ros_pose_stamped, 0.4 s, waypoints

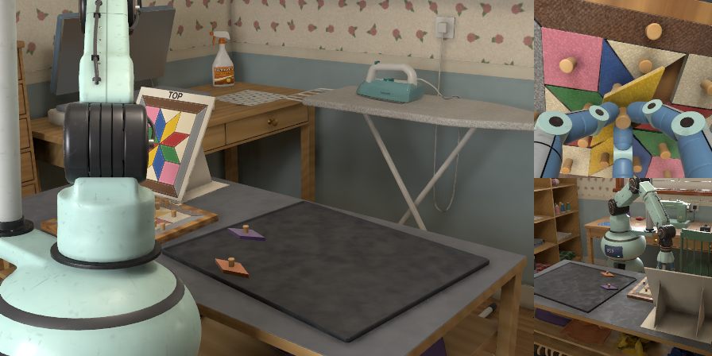R 339 480 848, 0 0 -100, 33 94 0, 8, tips 0 -13 146, 11 6 146, -9 5 145. Base. Camera -623 -858 1413, 71 63 -30, 66 -75 -2
pose: {position: {x: 0.3388, y: 0.4801, z: 0.8484}, orientation: {x: 0.168, y: 0.986, z: 0.000, w: 0.001}}
gripper: {position: 0.0079}
thumb: {thumb_x: 0.0000, thumb_y: -0.0125, thumb_z: 0.1460}
index: {index_x: 0.0110, index_y: 0.0061, index_z: 0.1459}
middle: {middle_x: -0.0093, middle_y: 0.0054, middle_z: 0.1455}
base: {forward: 0.0000, left: 0.0000, turn_left: 0.000}

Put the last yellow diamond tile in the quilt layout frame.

pose: {position: {x: 0.3297, y: 0.5168, z: 0.8446}, orientation: {x: 0.099, y: 0.995, z: 0.005, w: -0.001}}
gripper: {position: 0.0000}
thumb: {thumb_x: 0.0000, thumb_y: -0.0084, thumb_z: 0.1438}
index: {index_x: 0.0050, index_y: 0.0014, index_z: 0.1428}
middle: {middle_x: -0.0034, middle_y: 0.0023, middle_z: 0.1425}
base: {forward: 0.0000, left: 0.0001, turn_left: 0.000}
